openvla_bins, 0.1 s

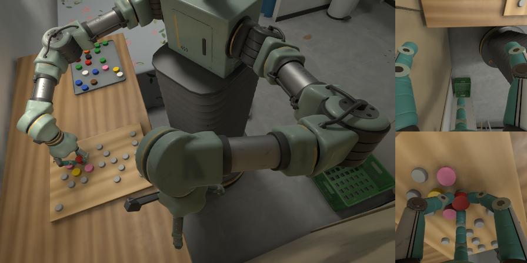R -455 102 830, 4 52 85, 64 -67 38, 26, tips 0 -21 146, 18 9 146, -18 10 146. L -23 161 486, 4 53 85, -75 -54 37, 142, tips 0 82 147, 71 -41 147, -71 -41 147. Base. Camera 1574, -4 -53 -85

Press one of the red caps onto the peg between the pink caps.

128 130 131 128 128 128 19 128 128 128 128 128 128 128 127 128 128 128 128 128 128 128 255 128 128 128 128 128 128 128 128 128 128 128 128
